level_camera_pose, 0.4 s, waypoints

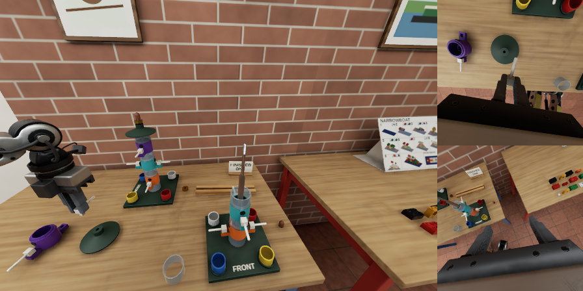R 365 62 79, 3 82 57, 100 0 -5, 79. L -376 319 282, 1 100 0, 100 -1 -6, 15. Base. Camera 499, 0 43 90, 100 0 0
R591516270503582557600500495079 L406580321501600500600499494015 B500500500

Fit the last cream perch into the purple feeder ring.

L366591322500600500600500491008
